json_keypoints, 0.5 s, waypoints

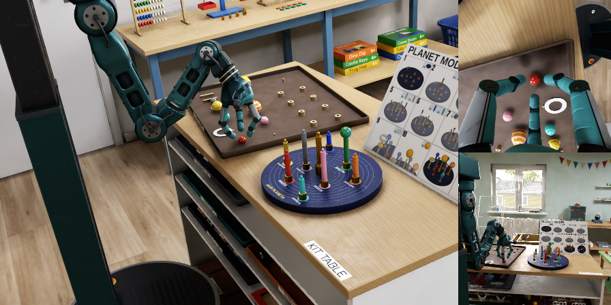R 400 -84 47, -1 0 -100, -69 73 1, 38, tips 0 -27 153, 24 14 153, -23 14 153. Base. Camera -9 -1518 755, 22 86 -46, 94 -31 -12
{"arm": {"points": [400.5, -84.7, 167.2, 419.6, -105.4, 47.0, 380.0, -63.3, 47.3], "thumb": [0.0, -27.0, 152.9], "index": [23.8, 13.8, 152.6], "middle": [-23.5, 13.5, 152.5]}, "base": [0.0, 0.0, 0.000]}

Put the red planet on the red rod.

{"arm": {"points": [400.5, -83.7, 140.7, 419.8, -104.5, 20.5, 380.0, -62.3, 20.8], "thumb": [0.0, -27.1, 152.9], "index": [23.7, 14.1, 152.6], "middle": [-23.1, 13.0, 152.4]}, "base": [-0.1, 0.0, 0.000]}
